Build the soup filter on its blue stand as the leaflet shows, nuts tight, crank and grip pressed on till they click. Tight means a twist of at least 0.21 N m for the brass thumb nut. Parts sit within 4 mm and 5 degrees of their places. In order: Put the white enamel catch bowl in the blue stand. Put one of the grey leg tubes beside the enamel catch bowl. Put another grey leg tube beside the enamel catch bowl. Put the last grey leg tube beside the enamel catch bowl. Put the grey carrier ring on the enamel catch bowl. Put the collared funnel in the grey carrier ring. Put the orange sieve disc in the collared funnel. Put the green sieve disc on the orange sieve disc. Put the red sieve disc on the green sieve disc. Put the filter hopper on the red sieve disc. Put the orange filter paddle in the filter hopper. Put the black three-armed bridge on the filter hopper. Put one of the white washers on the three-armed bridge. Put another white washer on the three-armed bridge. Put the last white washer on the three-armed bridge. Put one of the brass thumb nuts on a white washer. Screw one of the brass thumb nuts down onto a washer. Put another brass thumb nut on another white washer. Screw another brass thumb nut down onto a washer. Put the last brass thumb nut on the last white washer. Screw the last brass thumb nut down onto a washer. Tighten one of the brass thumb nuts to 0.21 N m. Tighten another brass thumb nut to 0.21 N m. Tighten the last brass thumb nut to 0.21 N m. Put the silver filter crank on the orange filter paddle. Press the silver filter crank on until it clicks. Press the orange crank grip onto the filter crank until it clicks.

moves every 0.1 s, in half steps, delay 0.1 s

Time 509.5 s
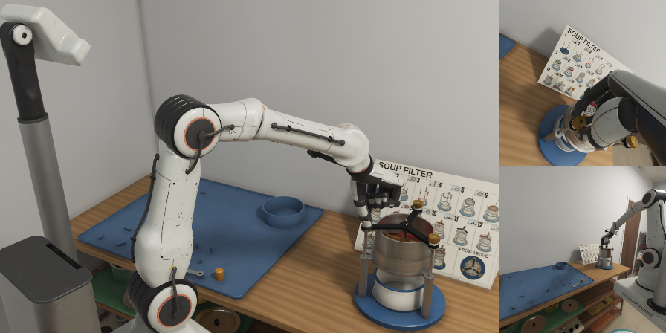C525 R572691569500600499571500571003t507548676i535581678m509563599r486559588l469558580e468592490

Rt514509497i493489495
Rt513511496i494488495
Rt511513496i495487495
Rt509514496i498487496
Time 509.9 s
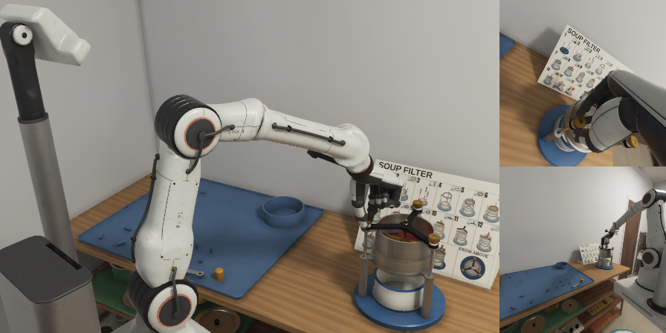C525 R572691569500600499571500571010t518543676i525585678m509563599r486559588l469558580e469592490

Rt502498500i498501500
Rt501495500i500504500
Rt499495500i501504500
Rt493498500i506502500
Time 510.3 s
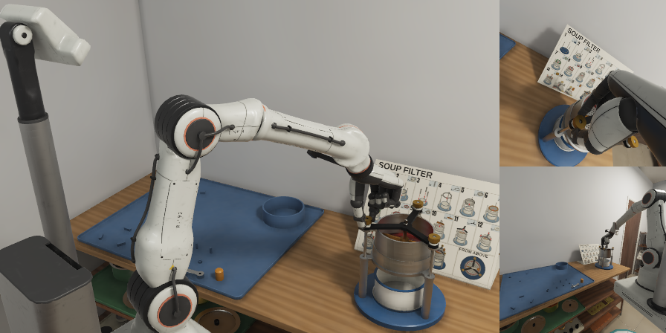C525 R572691569500600499571500571016t521538676i523588678m509563599r486559588l469558580e468592490

Rt486503500i512498500
Rt483508500i515493500
Rt488510500i512491500
Rt497510500i504491499
